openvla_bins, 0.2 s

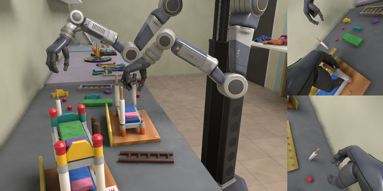R -363 -116 1088, 1 95 31, -61 25 -75, 31, tips 15 23 124, 24 69 125, 6 70 125, -10 41 66, -21 39 60. L -37 -33 1015, -5 93 37, 97 13 -20, 25, tips 15 -27 124, 24 -68 126, 6 -67 125, -10 -42 59, -22 -40 53. Base. Camera 426, -1 -95 -32

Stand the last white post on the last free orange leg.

130 150 100 128 128 128 70 128 129 128 128 127 128 128 128 128 128 128 128 128 128 128 128 118 125 128 128 128 67 128 128 128 128 128 128 128 128 128 128 128 130 128 129 129 128 128 128
